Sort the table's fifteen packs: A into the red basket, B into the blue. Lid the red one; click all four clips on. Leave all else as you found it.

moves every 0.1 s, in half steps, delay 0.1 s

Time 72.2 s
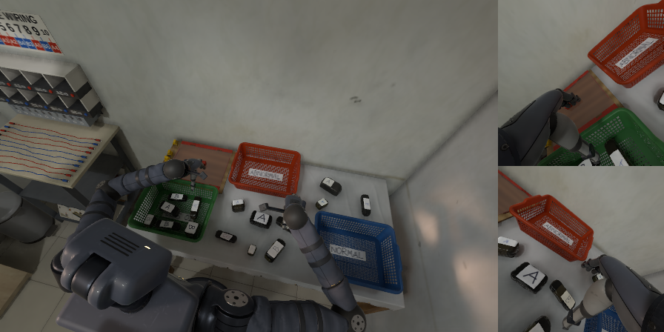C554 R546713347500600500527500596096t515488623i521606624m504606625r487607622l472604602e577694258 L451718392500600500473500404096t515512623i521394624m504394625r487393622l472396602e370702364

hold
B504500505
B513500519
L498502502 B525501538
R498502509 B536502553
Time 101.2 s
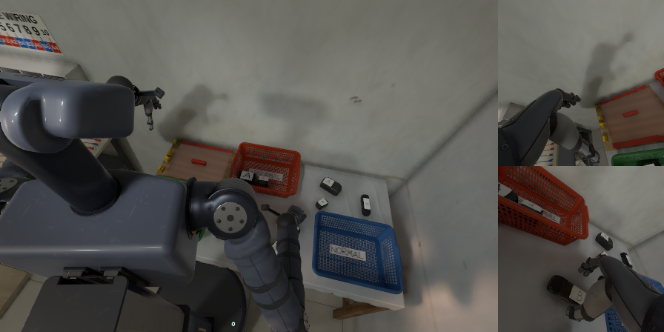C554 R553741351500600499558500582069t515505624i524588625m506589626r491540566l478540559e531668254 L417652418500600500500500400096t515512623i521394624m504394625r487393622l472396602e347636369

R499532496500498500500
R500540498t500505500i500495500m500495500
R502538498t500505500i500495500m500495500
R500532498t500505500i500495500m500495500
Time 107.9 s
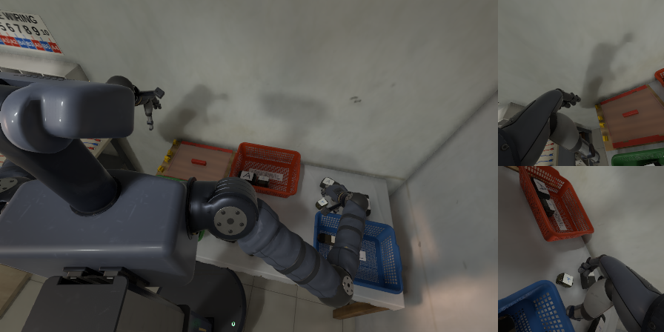C554 R595723366519598506469501595069t515505625i524588625m506589625r490540566l479539560e559658275 L417652418500600500500500400096t515512623i521394624m504394625r487393622l472396602e347636369

R493558546505478493500
R495556525503488495500
R496546511
R498534502502498500500
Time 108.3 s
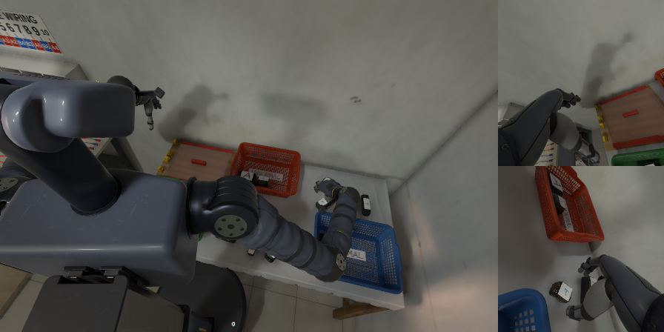C554 R594735377523597511453501588069t515505625i524588625m506589625r490540566l479539560e558663288 L417652418500600500500500400096t515512623i521394624m504394625r487393622l472396602e347636369

R500518500
hold
R500500500
hold
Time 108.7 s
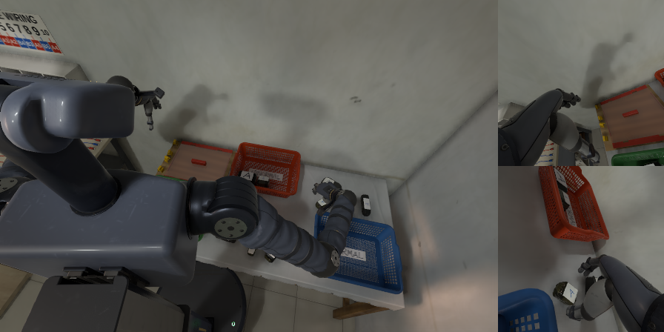C554 R594739378523597512452500588069t515505625i524588625m506589625r490540566l479539560e557666290 L417652418500600500500500400096t515512623i521394624m504394625r487393622l472396602e347636369

hold
R507516495500488500500t500504500i500495500m500495500
R513532493500478500500
R509542496500482500500t500504500i500495500m500495500
R506544499t500504500i500495500m500495500
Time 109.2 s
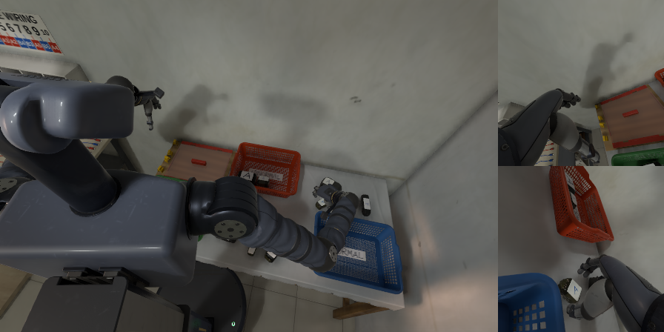C554 R596744377522596515444500583062t515508625i524584625m506585625r490540566l479539560e556667294 L417652418500600500501500400096t515512623i521394624m504394625r487393622l472396602e347636369

R504536499t500504500i500495500m500495500
R502524500t500504500i500495500m500495500
R500512500t500504500i500495500m500495500
Rt500504500i500495500m500495500
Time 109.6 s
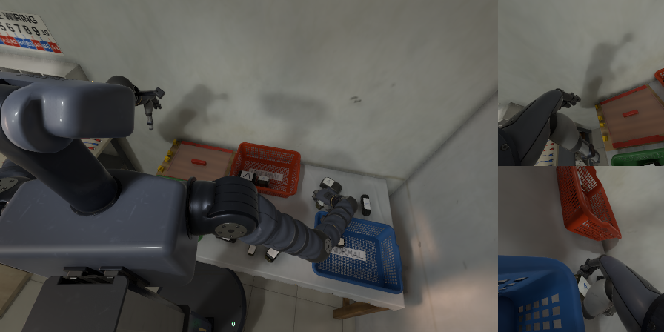C554 R596751377522597515443500582051t516512625i524578625m506579625r490540566l479539560e554669301 L417652418500600500500500400096t515512623i521394624m504394625r487393622l472396602e347636369

Rt499504500i500495500m500495500
Rt499504500i500495500m500495500
Rt500504500i500495500m500495500
Rt500505500i500495500m500495500
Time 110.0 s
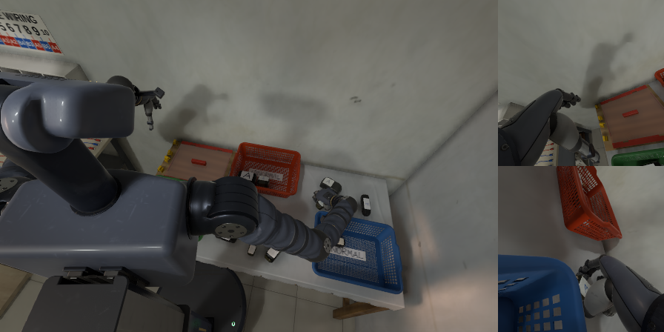C554 R596751377522597515443500582040t515517625i524572625m506573625r490540566l479539560e554669301 L417652418500600500500500400096t515512623i521394624m504394625r487393622l472396602e347636369

Rt500505500i500495500m500495500
Rt500501500i500499500m500495500
Rt500502500i500499500m500499500
Rt501509498i499496499m500498499l500500499
Rt501516497i499493498m500495498r500500497l500500497
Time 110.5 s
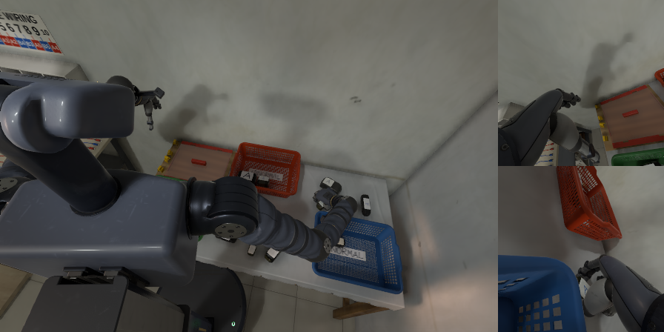C554 R596751377522596515443500582035t515518625i524569626m506568626r490540566l479539560e554669301 L417652418500600500500500400096t515512623i521394624m504394625r487393622l472396602e347636369

Rt502520496i499491498m500493497l501500497
Rt501518496m500492497r500500497
Rt501518496i499490498m500491497r500500497l501501497
R500496500
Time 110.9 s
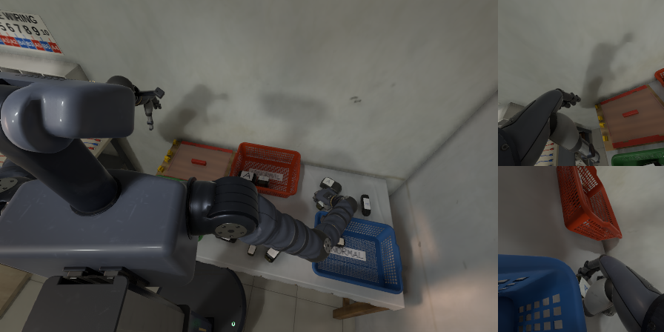C554 R596751377522597515443500582032t515521624i524569626m507568625r491540563l480539557e554669301 L417652418500600500500500400096t515512623i521394624m504394625r487393622l472396602e347636369

R500480500r500500497l500500498
R500460500t502518496r499500497l500500498
R498440500
R496426501500502500500
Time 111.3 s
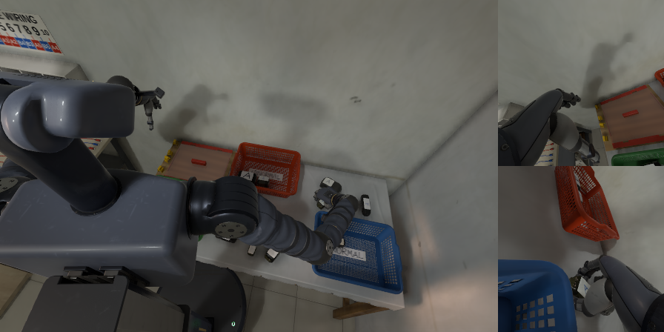C554 R597747377522596515443500582032t515521624i524568626m507568625r491540559l479539554e555668298 L417652418500600500500500400096t515512623i521394624m504394625r487393622l472396602e347636369

R487414505500512500500r500501498l500501498
R474410513500520500500e524460444
R452418524500526500500
R431432534500530502500r500502499l500501499
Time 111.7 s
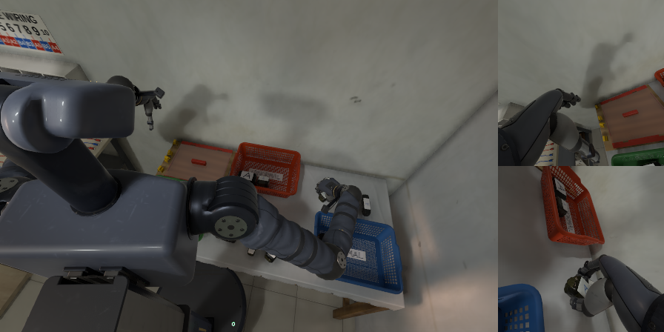C554 R594729378523596513450501586032t515521624i524568626m507568625r490540557l479540552e560661287 L417652418500600500500500400096t515512623i521394624m504394625r487393622l472396602e347636369

R416454541500532502500
R409470545500532502500e479530506
R405484547500534502500e457556521
R405494547500536500500e443570534
